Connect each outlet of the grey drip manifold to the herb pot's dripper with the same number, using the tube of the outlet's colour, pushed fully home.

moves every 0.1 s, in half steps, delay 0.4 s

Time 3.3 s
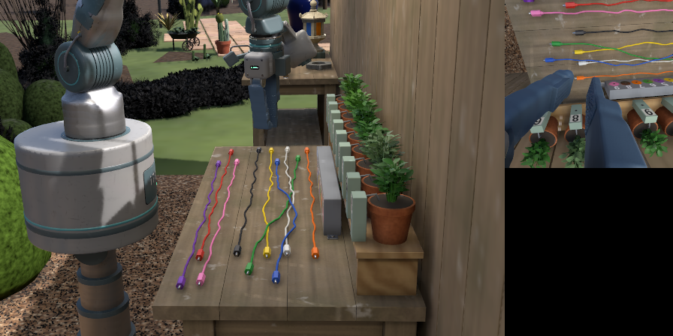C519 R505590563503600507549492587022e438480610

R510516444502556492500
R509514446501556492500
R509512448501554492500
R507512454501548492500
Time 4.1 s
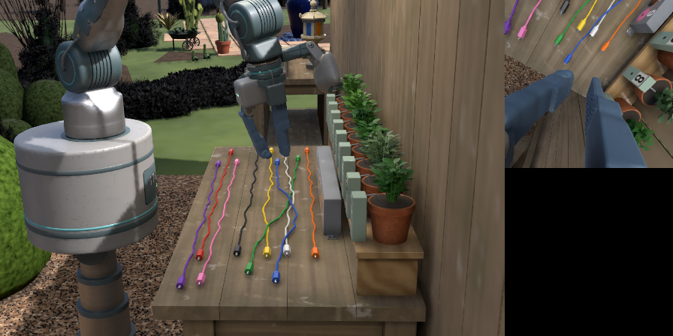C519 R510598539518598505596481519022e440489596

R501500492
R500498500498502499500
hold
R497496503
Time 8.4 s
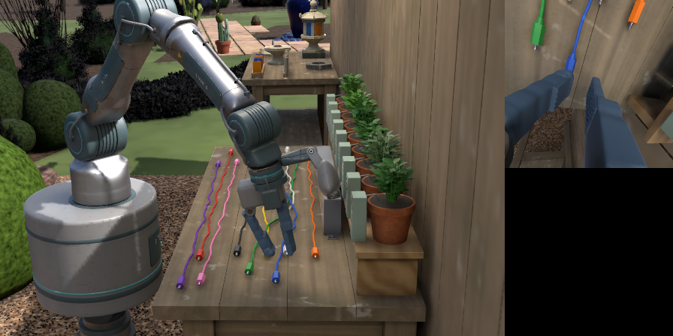C519 R512643531522597498597478494022e440534594

R494534511
R498524506
R497518503
R497510501
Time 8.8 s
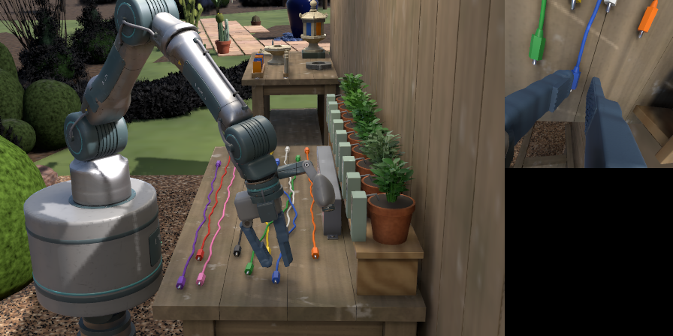C519 R510652534523597498597477492022e441535594

hold
hold
R499500502500500500478
hold
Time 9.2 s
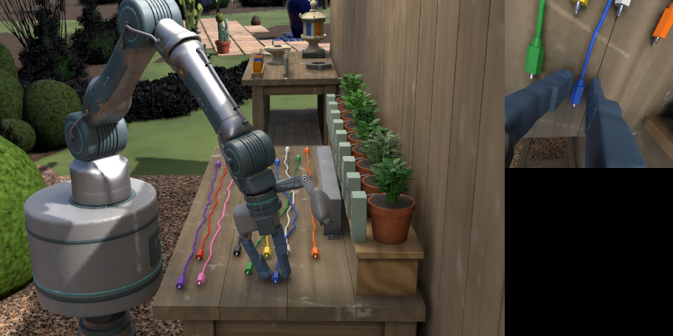C519 R509658536523597498597477492022e443537592

hold
hold
R497498501
hold
hold
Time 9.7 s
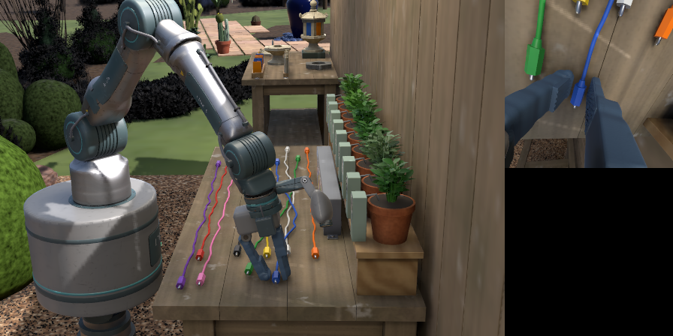C519 R509658536522597498597478492017e443537592

hold
R491482503
R482464505500498500500
R474446508500490500500
R474442517500480500500
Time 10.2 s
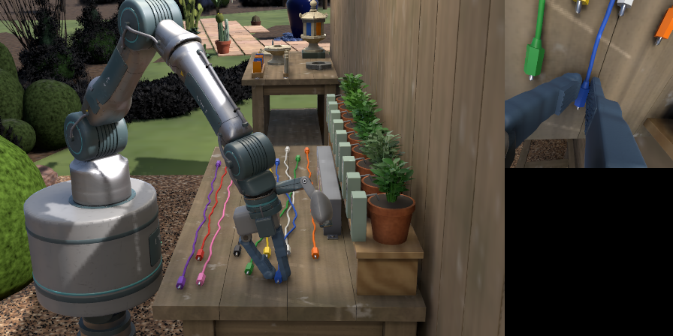C519 R509659536523597498597477492012e443537592

R481454527500464500500
R489468532500452500500
R495476536501444503500
R493476540501440503500
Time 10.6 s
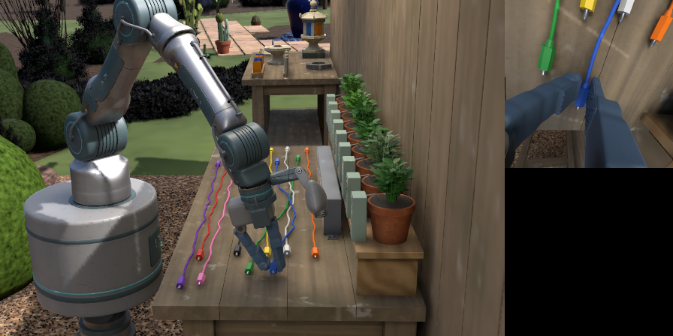C519 R505651537523597499597477497012e438531596

R493474542500438500500
R493474542501438498500
R494476544502438501500
R496478551502438501500
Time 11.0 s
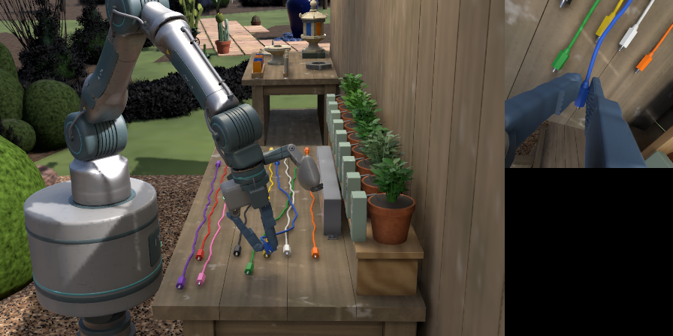C519 R503645543522597506594477527012e436529598

R499480575500442500500
R499482601500446500500
R504488617499458502500
R508496623502470501500
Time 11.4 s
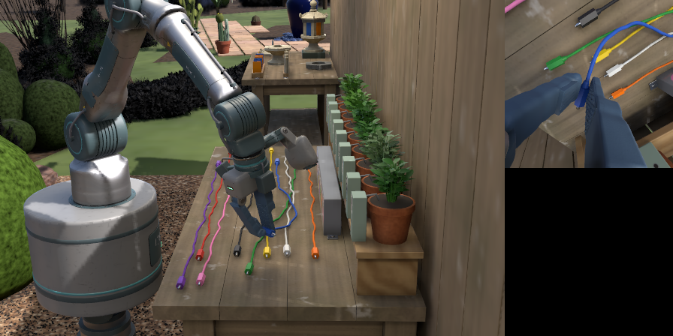C519 R502639553516597517567477571012e436527602

R510500625502480501500
R510500625502484501500
R511500626503484499500
R512500624503484499500
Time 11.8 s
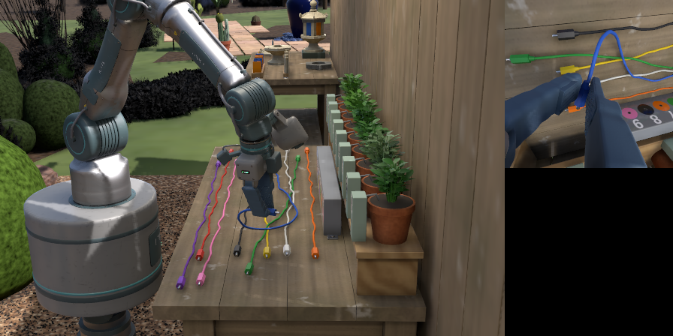C519 R502637571509598520540478589012e435522611

R512500624503484499500
R511500626503486499500
R510502623502486501500
R511502619502486501500
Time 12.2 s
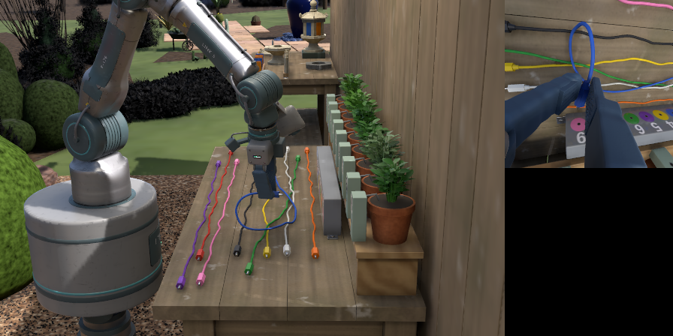C519 R504637598506598521526478594012e433518623

R518506613503488499500
R524510607503490499500
R531518598503494499500
R540522589503496499500
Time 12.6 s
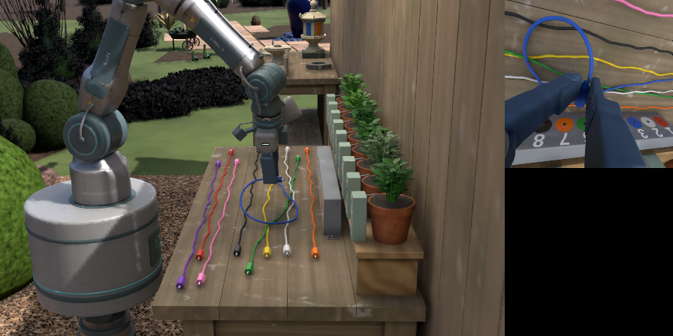C519 R507638628502598522514478597012e433516635

R540524576
R536524562
R529518545
R521512532501502498500
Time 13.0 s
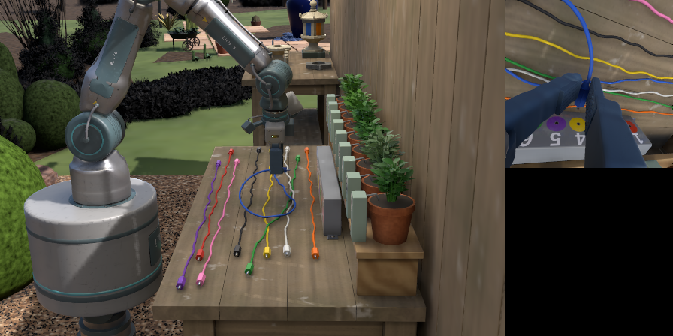C519 R511641648501598522507478597012e437517641

R511504516
hold
hold
R498498499
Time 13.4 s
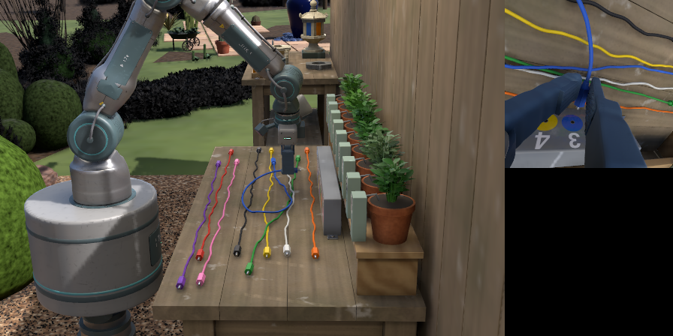C519 R519646662501597522506477597012e445521646

hold
hold
hold
R499498497
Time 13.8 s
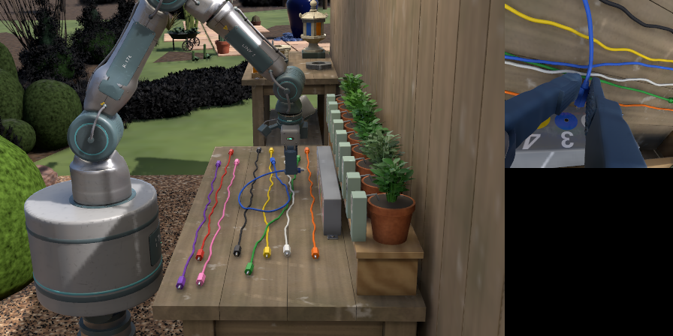C519 R521647664502597523506477597012e447522647

hold
hold
hold
R508506494
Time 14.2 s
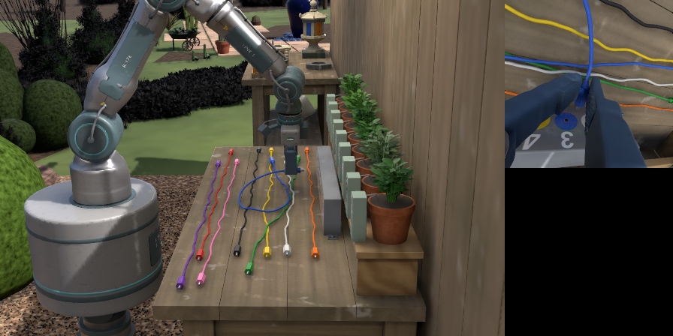C519 R521647664502597523506477597012e447522647

R520512492
R527514490
R524512491
R523506493
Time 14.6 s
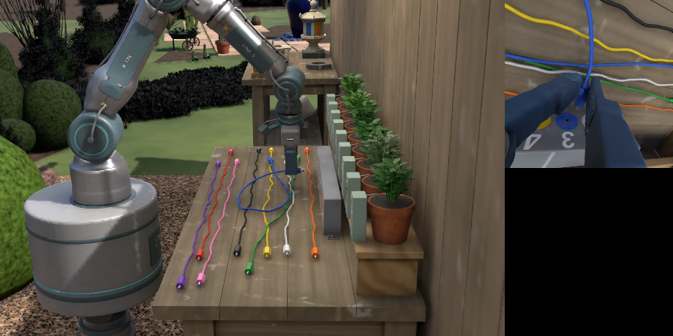C519 R521647664502597523506477597012e447522646

R523502495
R518498497
R513498500
R511496499
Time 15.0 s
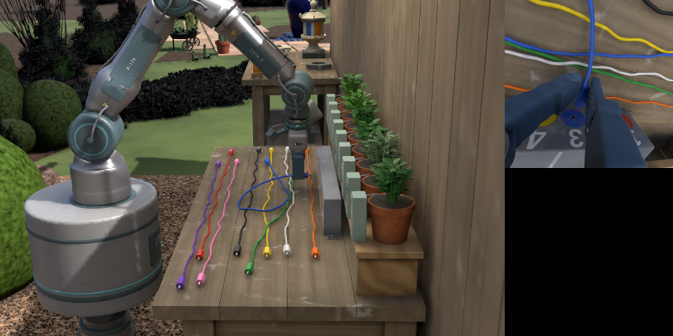C519 R526651662501597523506477597012e453526646

R513498498
R518498497
R522498497
R527498496
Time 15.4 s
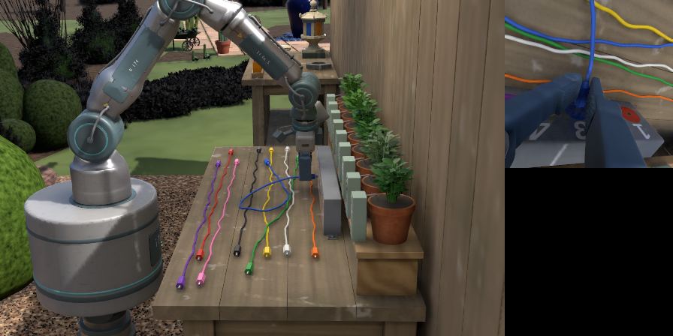C519 R530651661502597523506477597012e455527645

R527498496
hold
hold
R513500498
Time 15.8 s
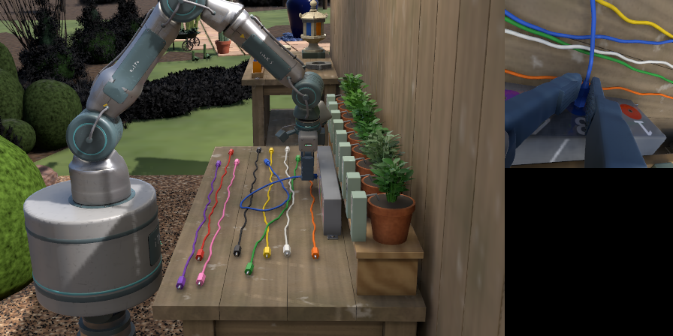C519 R532650661500597523506477597012e457529645

R503500499
R496500499
R492498499
hold
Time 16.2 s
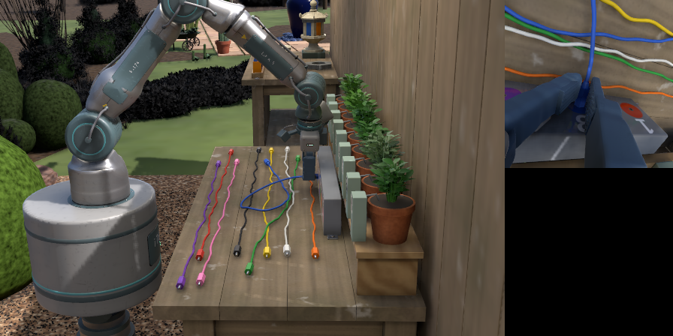C519 R532650661500597523506477597012e458530645

hold
R496496499
hold
hold
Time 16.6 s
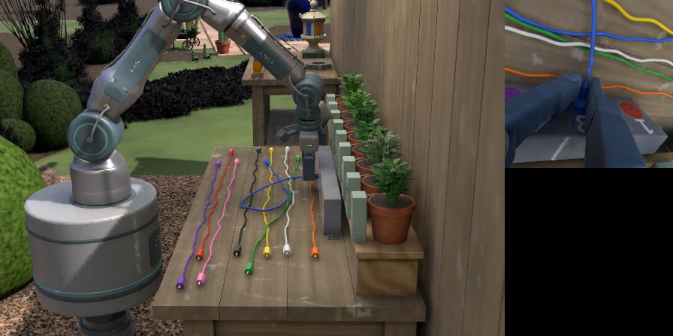C519 R532651661502597523506477597012e456528645

hold
R496496501500500500510
R494496500
R492496499
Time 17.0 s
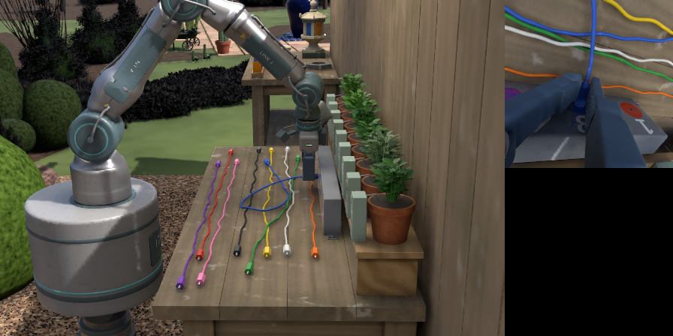C519 R532651661502597523506477597012e456528645

R492498498
hold
R496498499
R496496499
R489486501
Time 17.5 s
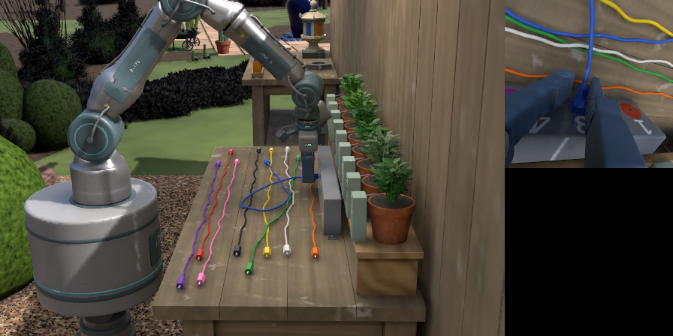C519 R532650661502597523506477597022e456528645

R480470504
R468456515500496500500
R457452528500490500500
R448452550500482500500
R441454571500474500500
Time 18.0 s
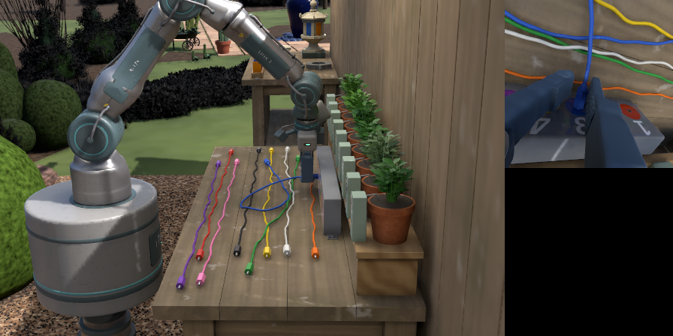C519 R530649661502597523506477597022e453526646

R441464590499462502500
R447474603499452502500
R455486612501444503500
R461494613502440501500
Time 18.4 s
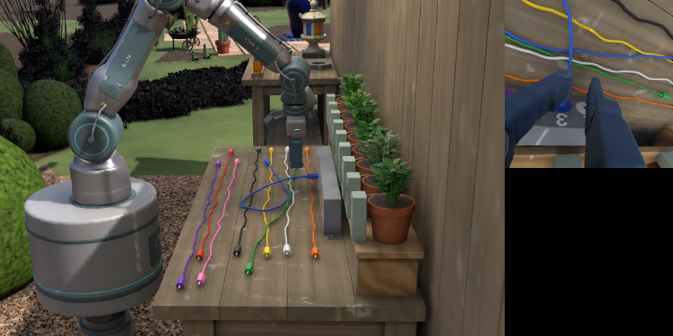C519 R521639669500597523496477597022e442519649

R465500613502438501500
R468502611502438501500
R470502610502438501500
R470502610502438501500
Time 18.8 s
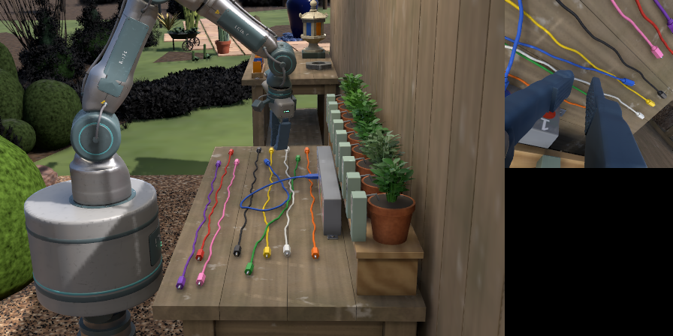C519 R511634689493598521466478592022e438518656

R470502610502440501500
R471504608500442500500
R476510606500446500500
R482516599502450501500
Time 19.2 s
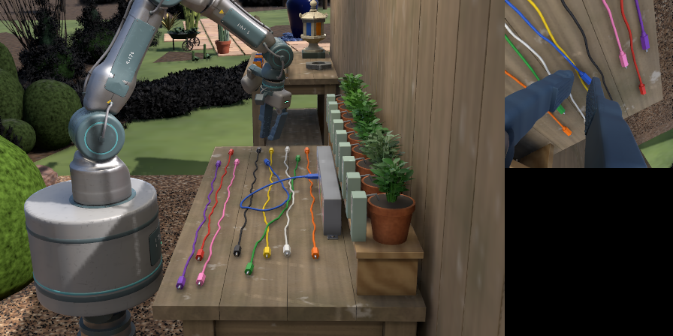C519 R503635713484598515429478567022e441521667

R488522587502460501500
R494524570502472501500
R498522552502482501500
R499518535502488501500
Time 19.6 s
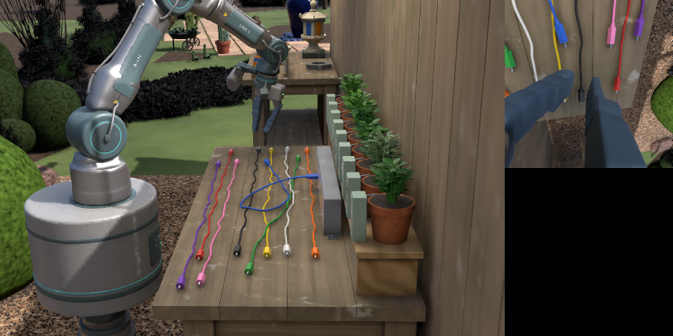C519 R497636737479598506407478530022e444528682

R498510518
hold
hold
R499496497
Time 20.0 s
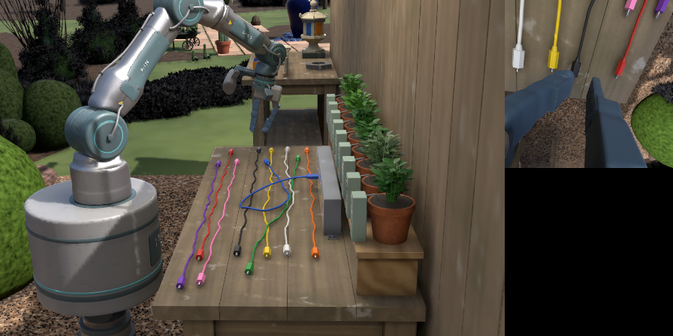C519 R496642753477597501403477507022e448537693

hold
R501496498500498500500
hold
hold
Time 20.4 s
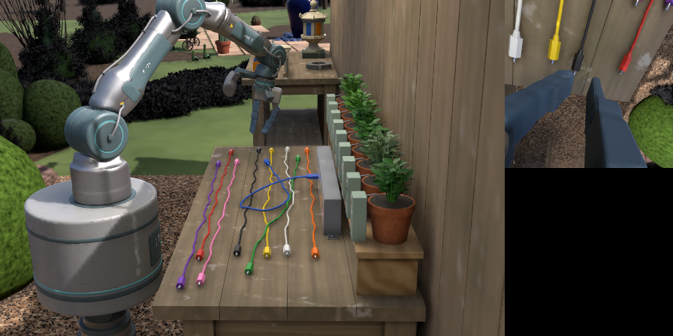C519 R496644755477597501403477505022e448539695

hold
R497512489501502498500
R497528478501504498500
R495540471500506500500
R495544471500506500500
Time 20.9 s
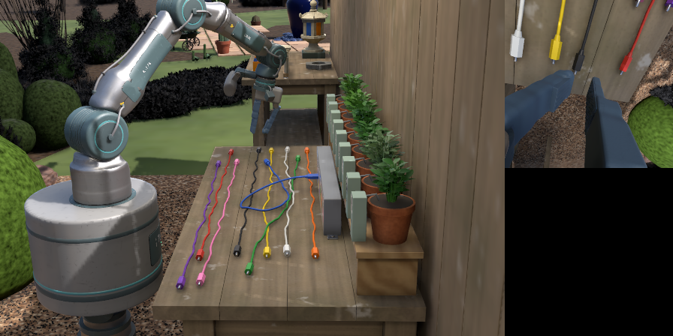C519 R496643755477597501403477504022e449539695

R497542478
R496534486
R496526494
R499518497
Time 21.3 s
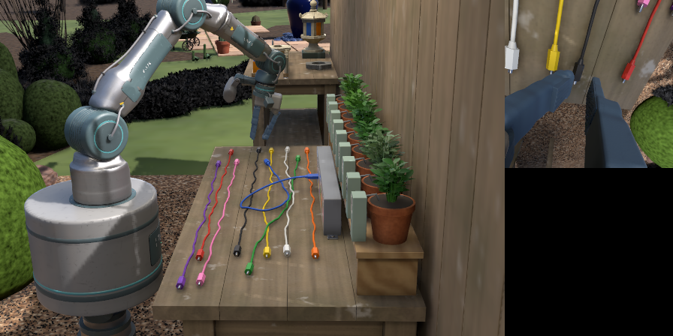C519 R496650751477597502403477507022e450539694

R499508497
hold
R496500499500500500479
hold
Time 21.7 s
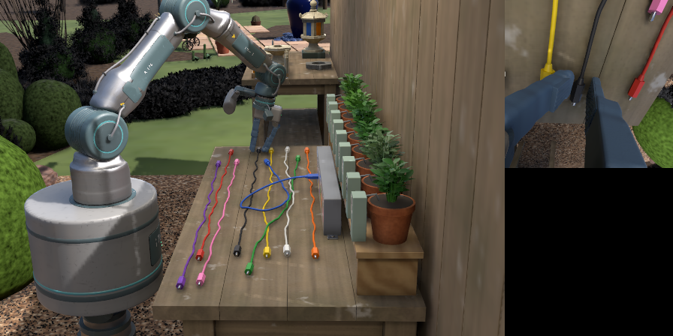C519 R496658749478597502403478508022e452541695

hold
hold
hold
hold
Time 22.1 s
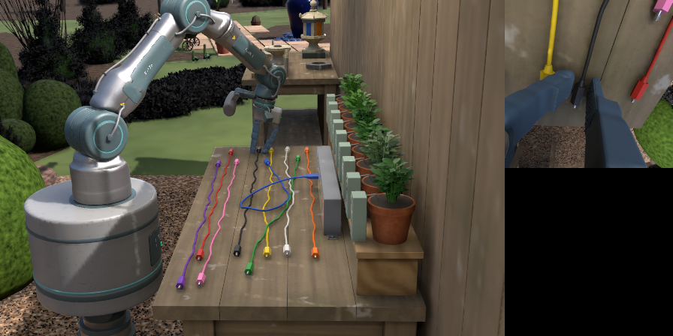C519 R496658749478598502403478508021e451541695

hold
hold
R497482497
R497464497502504501500
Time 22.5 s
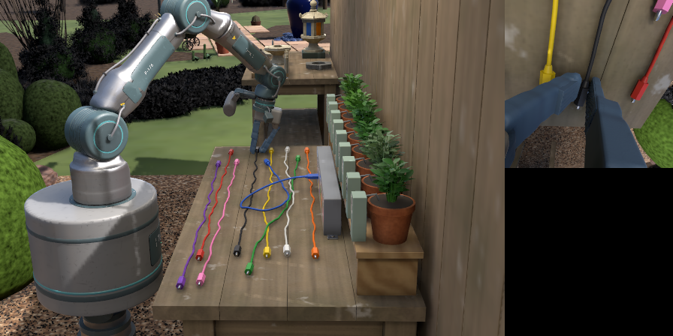C519 R496659749478598502403478508012e451541695

R501446490502514501500
R504442482500524500500
R506452475500538500500
R508468469500550500500
R509476465500556500500
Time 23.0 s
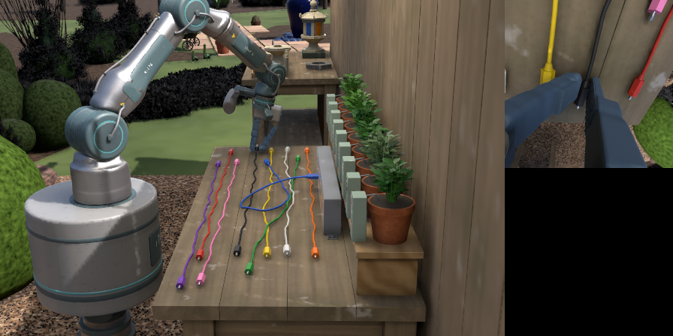C519 R496654749478597503403478510012e450538692

R510476463500560500500
R510474463500560500500
R511474461500560500500
R511474455500560500500
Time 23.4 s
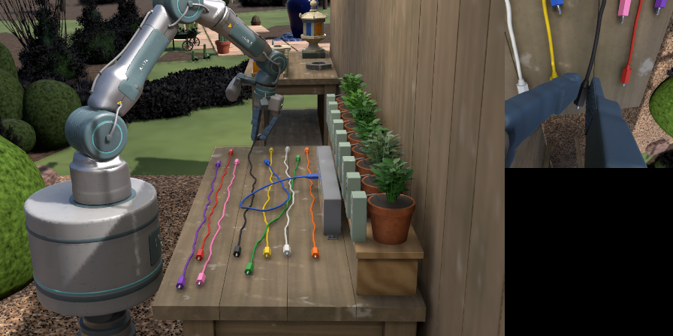C519 R497646744479597508409478535012e447533687

R512476443500560500500
R510480417500556500500
R508486391500548500500
R504492377501534498500
